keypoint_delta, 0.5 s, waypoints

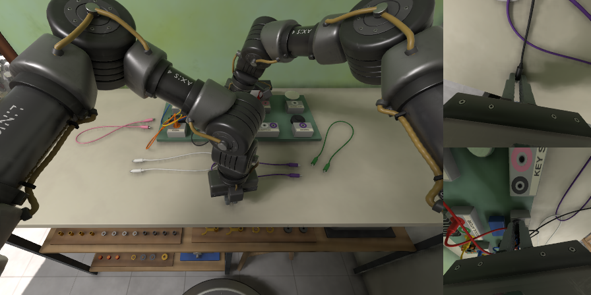R 13 466 509, -33 94 -8, 26 1 -96, 11. L 25 523 255, 0 100 0, 99 0 17, 11. Base. Camera 535, 0 77 64, 100 0 0

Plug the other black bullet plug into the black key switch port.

R495497500503500488498500509 L499501502491501498512501501 B501500500
